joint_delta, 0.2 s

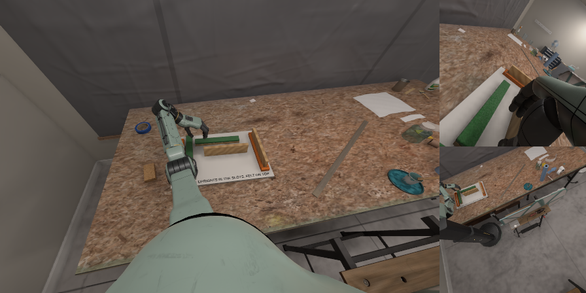R joints -15 51 55 -46 -111 89, 756 29 958, 1 -12 -99, 1 -99 12, 55, tips 19 19 149, 27 93 150, 5 93 150, -17 93 145. Torso joints 628. Base. Head -8 50. Camera 107 -11 1604, 63 -9 -77, -14 -99 0

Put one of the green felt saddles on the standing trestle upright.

R466424613518506562499t500500500i500500500m500500500r500500500 B500500500 E500499
